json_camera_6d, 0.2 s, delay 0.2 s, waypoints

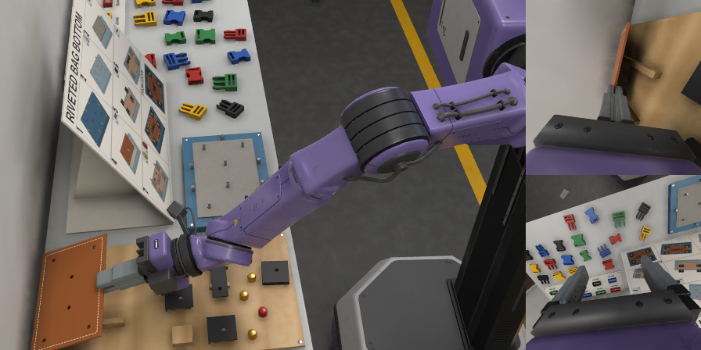R -147 -401 1446, -1 70 71, 4 71 -70, 94. L -248 169 1152, -94 31 14, 32 64 70, 2. Base. Camera 1848, 1 -70 -71
{"right": {"position": [-0.147, -0.401, 1.446], "rotation": [0.999, -0.023, 0.034, 0.041, 0.709, -0.704], "gripper": 0.094}, "left": {"position": [-0.248, 0.169, 1.152], "rotation": [-0.120, -0.702, 0.702, 0.316, 0.643, 0.697], "gripper": 0.002}, "base": [0.000, 0.000, 0.000]}

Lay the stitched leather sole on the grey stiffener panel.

{"right": {"position": [-0.147, -0.401, 1.445], "rotation": [0.999, -0.023, 0.035, 0.041, 0.709, -0.704], "gripper": 0.094}, "left": {"position": [-0.218, 0.152, 1.144], "rotation": [-0.119, -0.702, 0.702, 0.313, 0.645, 0.697], "gripper": 0.000}, "base": [-0.001, 0.000, 0.001]}
